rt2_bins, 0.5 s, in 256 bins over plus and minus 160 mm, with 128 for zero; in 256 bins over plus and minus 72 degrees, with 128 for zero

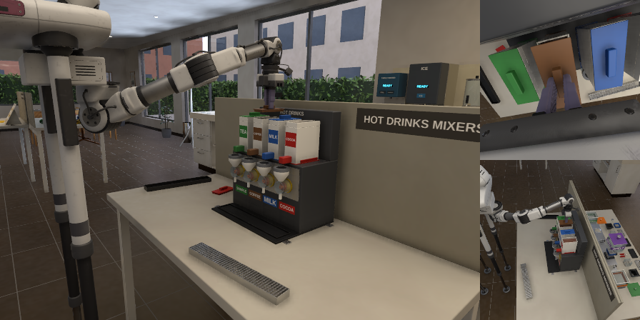R 836 -153 1184, -1 1 -100, 0 -100 -1, 13. Base. Camera -32 -1114 1246, 59 78 -21, 80 -60 0

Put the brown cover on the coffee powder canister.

0 129 128 125 127 128 128 255 128 128 128
